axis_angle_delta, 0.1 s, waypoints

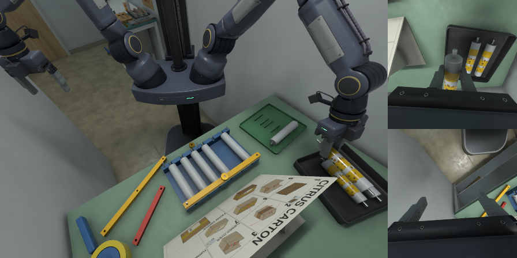R 341 -391 1130, 0 0 -100, 0 100 0, 110. L 529 499 970, 23 9 -97, -35 94 0, 31. Base. Camera 810 135 1454, -63 -8 -78, -1 100 -9

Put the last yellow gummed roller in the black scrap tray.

right position: 0.0 0.0 0.0
left position: 1.0 2.0 -4.8; rotation: 0.38 -0.39 -0.84 1.2; gripper: 0.0
base: 0.0 0.0 0.0
